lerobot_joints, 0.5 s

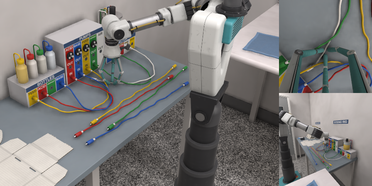R joints 52 51 -74 100 64 -80 -65, 545 -286 792, 0 0 -100, -40 92 0, 14, tips 0 -12 200, 12 7 199, -13 7 199. Torso joints 427. Base. Camera -275 1092 1795, 37 -75 -55, -89 -46 3
{"j1.pos": 52.4, "j2.pos": 50.6, "j3.pos": -73.9, "j4.pos": 100.4, "j5.pos": 63.9, "j6.pos": -80.3, "j7.pos": -65.2, "grip.pos": 8, "thumb_x.pos": 0.0, "thumb_y.pos": -12.4, "thumb_z.pos": 199.7, "index_x.pos": 11.9, "index_y.pos": 7.0, "index_z.pos": 199.4, "middle_x.pos": -12.6, "middle_y.pos": 7.1, "middle_z.pos": 199.3, "t1.pos": 426.7, "forward.pos": 0.0, "left.pos": 0.0, "turn_left.pos": 0.0}

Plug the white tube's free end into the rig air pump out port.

{"j1.pos": 52.2, "j2.pos": 50.3, "j3.pos": -74.0, "j4.pos": 99.8, "j5.pos": 63.9, "j6.pos": -79.9, "j7.pos": -65.4, "grip.pos": 0, "thumb_x.pos": 0.0, "thumb_y.pos": -3.9, "thumb_z.pos": 199.8, "index_x.pos": 4.2, "index_y.pos": 2.4, "index_z.pos": 199.7, "middle_x.pos": -5.4, "middle_y.pos": 3.1, "middle_z.pos": 199.8, "t1.pos": 426.6, "forward.pos": 0.0, "left.pos": -0.1, "turn_left.pos": 0.0}
